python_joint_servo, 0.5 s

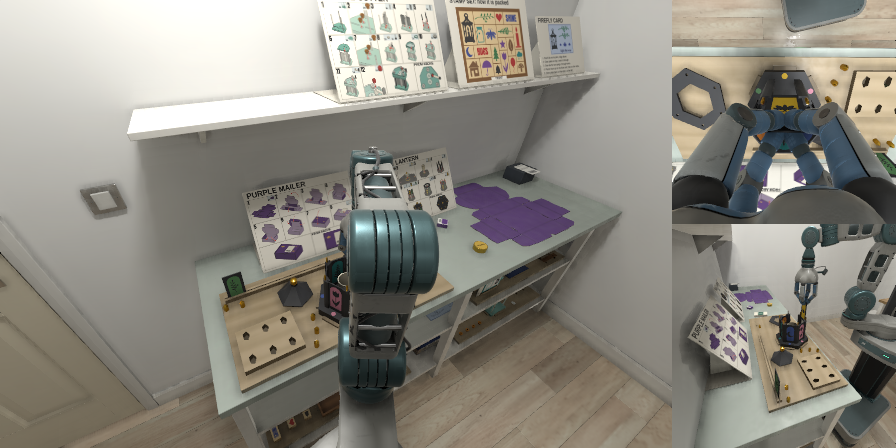R joints 43 -3 -14 117 0 78 -74, 375 -280 250, 0 0 -100, 84 55 0, 4, tips 0 -11 157, 12 0 157, 0 12 156, -11 0 157. Torso joints 583. Base. Camera 7 107 752, 63 -52 -58, -64 -77 0
arm.servo_j([0.756, -0.045, -0.250, 2.037, -0.006, 1.360, -1.285])
arm.gripper.move(0.004)
arm.move_thumb(0.000, -0.011, 0.157)
arm.move_index(0.012, 0.000, 0.157)
arm.move_middle(0.000, 0.012, 0.156)
arm.move_ring(-0.011, 0.000, 0.157)
torso.move(0.583)
base.move(0.000, 0.000, 0.000)

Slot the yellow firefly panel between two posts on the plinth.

arm.servo_j([0.756, -0.048, -0.194, 2.229, -0.003, 1.110, -1.286])
arm.gripper.move(0.000)
arm.move_thumb(0.001, 0.000, 0.151)
arm.move_index(0.001, 0.002, 0.151)
arm.move_middle(0.004, 0.000, 0.150)
arm.move_ring(0.006, 0.002, 0.147)
